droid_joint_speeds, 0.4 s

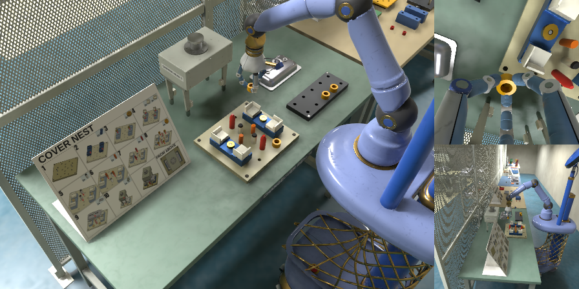R joints -3 32 6 96 -4 53 -72, 539 63 117, -2 -1 -100, 12 99 -1, 22, tips 0 -18 146, 16 9 146, -18 10 146. Torso joints 573. Base. Camera -167 977 1146, 45 -47 -76, -72 -70 0

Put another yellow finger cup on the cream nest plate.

[-0.24, 0.26, 0.15, -0.10, -0.15, -0.15, -0.16, 0.95, 0.000, -0.009, 0.008, 0.009, 0.008, 0.011, -0.007, 0.005, 0.008, 0.000, 0.000, 0.000, 0.000]
